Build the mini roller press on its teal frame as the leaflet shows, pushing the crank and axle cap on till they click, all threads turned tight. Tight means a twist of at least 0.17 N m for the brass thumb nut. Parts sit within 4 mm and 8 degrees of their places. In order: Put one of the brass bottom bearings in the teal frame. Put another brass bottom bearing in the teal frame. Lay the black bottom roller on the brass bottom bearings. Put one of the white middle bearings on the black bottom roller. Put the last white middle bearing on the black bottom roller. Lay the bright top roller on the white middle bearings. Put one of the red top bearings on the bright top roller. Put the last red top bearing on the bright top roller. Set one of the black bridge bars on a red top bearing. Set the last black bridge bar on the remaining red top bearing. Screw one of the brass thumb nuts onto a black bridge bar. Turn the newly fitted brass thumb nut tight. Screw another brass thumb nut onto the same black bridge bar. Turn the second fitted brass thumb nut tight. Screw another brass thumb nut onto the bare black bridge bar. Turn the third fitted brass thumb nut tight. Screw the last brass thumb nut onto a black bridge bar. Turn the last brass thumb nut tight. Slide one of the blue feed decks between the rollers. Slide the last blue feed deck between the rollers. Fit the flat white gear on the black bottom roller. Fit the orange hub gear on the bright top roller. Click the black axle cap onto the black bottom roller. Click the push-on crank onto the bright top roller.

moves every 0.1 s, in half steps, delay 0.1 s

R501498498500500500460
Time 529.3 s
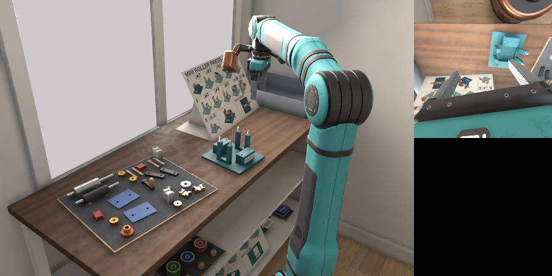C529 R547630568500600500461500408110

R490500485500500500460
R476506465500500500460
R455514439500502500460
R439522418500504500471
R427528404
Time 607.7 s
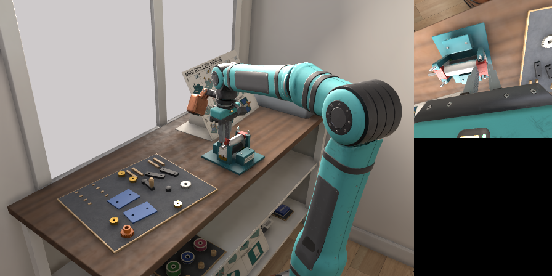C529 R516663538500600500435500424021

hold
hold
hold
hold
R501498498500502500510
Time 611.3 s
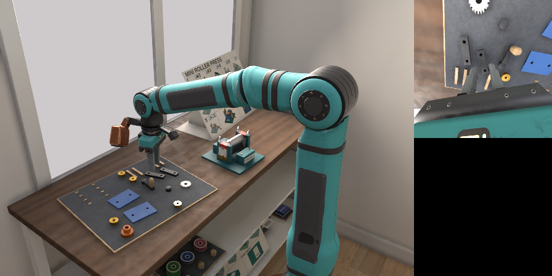C529 R456677514500600500470500405028

R501536498
R501522498
hold
hold
R503498499500500500473
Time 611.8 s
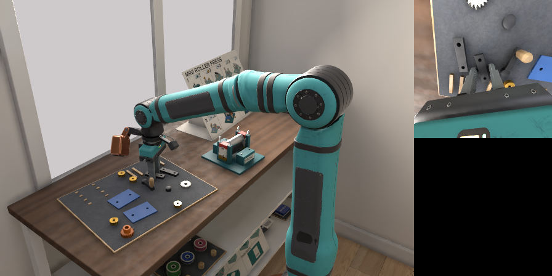C529 R456684513500600500470500405028

hold
hold
hold
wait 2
R504474500
R513448505500502500500
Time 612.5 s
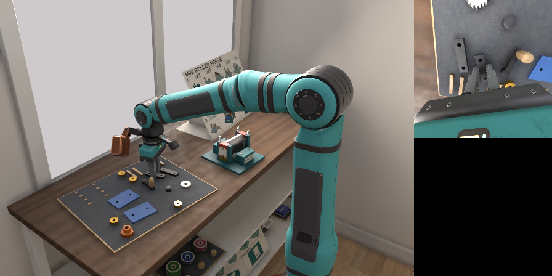C529 R456684514500600500470500405017

R537426520500506500500
R565422536500512500500
R589426550500516500500
R604430556500518500500
R609440559501518498500
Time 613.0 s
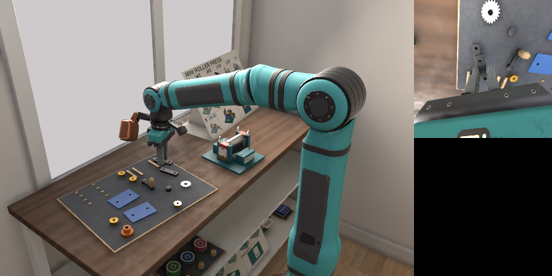C529 R465671519499600500465500406017

R612446561501518498500
R614452562501518498500
R618454565501518498500
R618458565501518498500
R619462566501518498500
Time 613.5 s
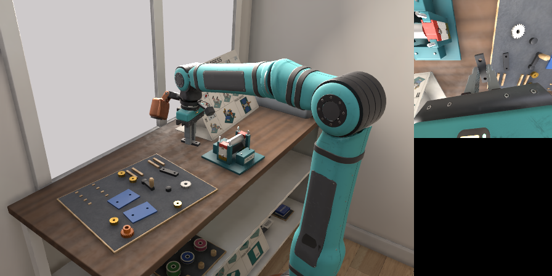C529 R488660532499600500453499412017

R619466566501518498500
R621470567501518498500
R621476567502516497500
R621484567502516497500
R614498562501516498500
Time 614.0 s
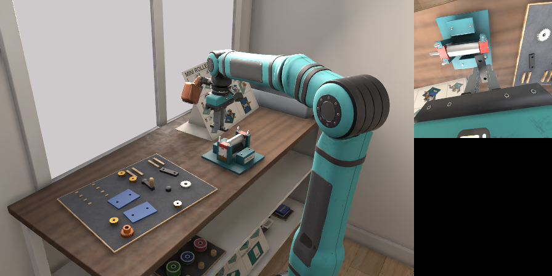C529 R513653547499600500441499419017

R604510556501516498500
R578524541
R552532526
R525528512
hold
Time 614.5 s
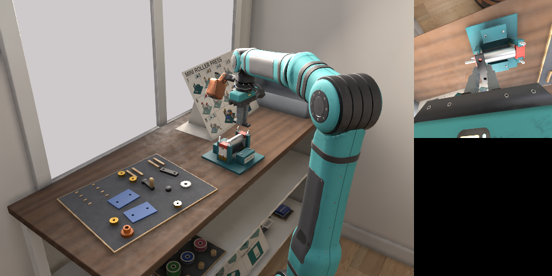C529 R533656558499600500434500425017

hold
hold
hold
R501502498
R501508498
R501512498
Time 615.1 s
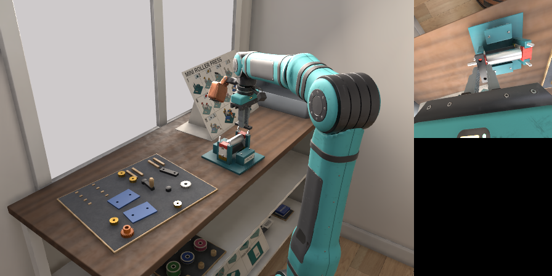C529 R534658559500600500434500425017

R501512498500498500500
R501514498
R501516498
R501520498
R502522497
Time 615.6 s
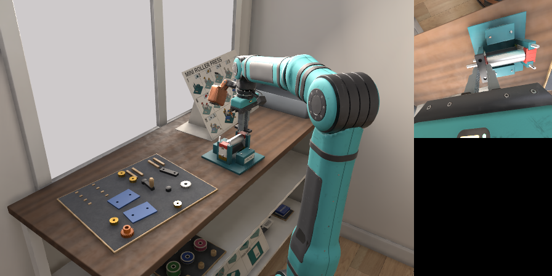C529 R534662559500600500435500424017

hold
R501506498
hold
hold
R501500498500500500510
R501500498500500500508
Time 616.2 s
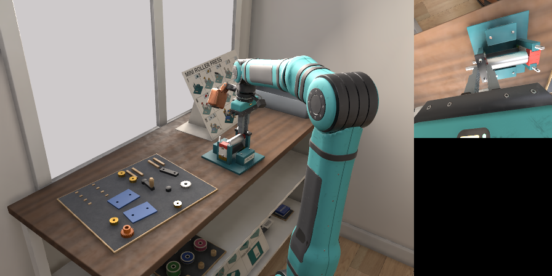C529 R534664559500600500435500424017

hold
hold
R500484496
R500464496
R491448492500500500505
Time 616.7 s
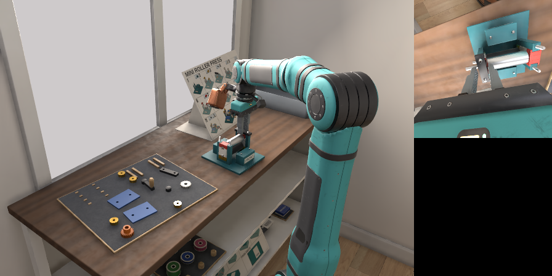C529 R534664559500600500435500424025

R475446483
R449458468500496500500
R423472453500494500500
R406488440500492500500
R397500435500490500500
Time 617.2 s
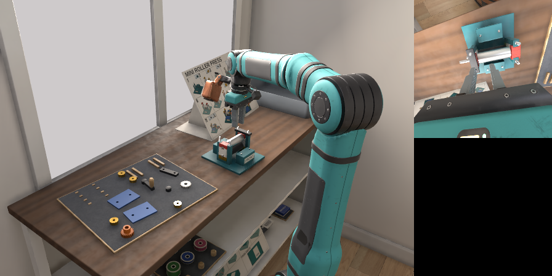C529 R525655553500600500437500423030

R393508433499490502500
R392514434501490503500
R392518434501490503500
R393522433499492502500
R395526434499492502500
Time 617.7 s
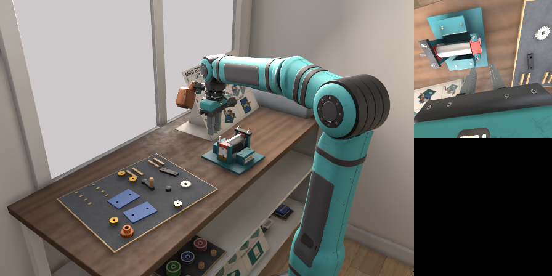C529 R504657541500600501442501419030

R394530435499492502500
R396534436499490502500
R396540436499490502500
R404546439499490502500
R413550447499492502500
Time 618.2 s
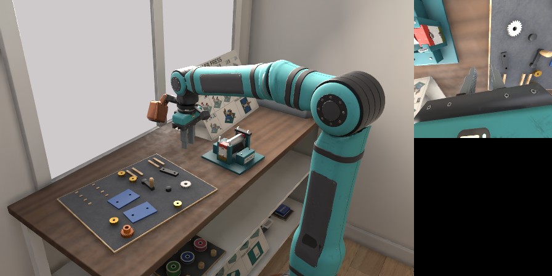C529 R482664528501600500447500415030

R433548456499494502500
R453546470
R473536482
R489522491
hold
